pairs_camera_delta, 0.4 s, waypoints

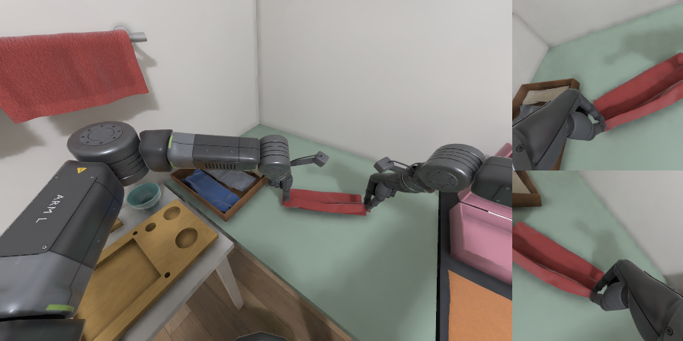R 338 100 514, -13 83 54, 14 -52 84, 0, tips 15 39 125, 16 53 126, 6 45 63, -10 43 56, -22 42 51. L 97 80 548, 16 85 49, -13 52 -85, 0, tips 17 -38 125, 19 -53 126, 7 -45 63, -10 -43 56, -22 -42 51. Base. Head 12 32. Camera 1261, -4 -75 -66

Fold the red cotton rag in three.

R: position x=+7 y=-13 z=+30 rotation rx=-5.6 ry=+0.2 rz=+1.2 thumb thumb_x=+2 thumb_y=+21 thumb_z=-8 index index_x=+4 index_y=-20 index_z=-8 middle middle_x=+0 middle_y=+0 middle_z=+0 ring ring_x=+0 ring_y=+0 ring_z=+0 little little_x=+0 little_y=+0 little_z=+0 | L: position x=+6 y=-13 z=+31 rotation rx=-5.5 ry=-0.1 rz=+1.1 thumb thumb_x=-1 thumb_y=-21 thumb_z=-8 index index_x=+0 index_y=+19 index_z=-8 middle middle_x=+0 middle_y=+0 middle_z=+0 ring ring_x=+0 ring_y=+0 ring_z=+0 little little_x=+1 little_y=+1 little_z=+1 | base forward=+0 left=+0 turn_left=+0.0 | head pan=-0.2 tilt=-0.2
